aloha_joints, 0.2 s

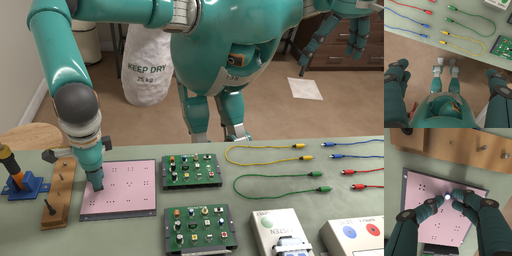R joints -32 108 43 93 -76 75 4, 405 -548 32, -6 -3 -100, -100 -6 6, 12, tips 0 -15 146, 12 14 147, -12 14 146. L joints 150 46 -82 89 -56 98 -12, 439 -2 297, 0 0 -100, 0 -100 0, 126, tips 0 75 145, 12 -74 147, -12 -74 147. Torso joints 362. Camera 815 -505 547, -67 32 -68, 37 93 7
[2.616, 0.801, -1.430, 1.556, -0.981, 1.702, -0.215, 1.00, 0.000, 0.075, 0.145, 0.012, -0.074, 0.147, -0.012, -0.074, 0.147, -0.552, 1.885, 0.753, 1.622, -1.329, 1.312, 0.068, 0.10, 0.000, -0.015, 0.146, 0.012, 0.014, 0.147, -0.012, 0.014, 0.146, 0.362]

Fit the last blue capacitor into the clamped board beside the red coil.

[2.616, 0.801, -1.430, 1.556, -0.981, 1.702, -0.215, 1.00, 0.000, 0.075, 0.145, 0.012, -0.074, 0.147, -0.012, -0.074, 0.147, -0.553, 1.885, 0.751, 1.622, -1.329, 1.310, 0.067, 0.08, 0.000, -0.013, 0.146, 0.012, 0.012, 0.147, -0.012, 0.012, 0.146, 0.362]
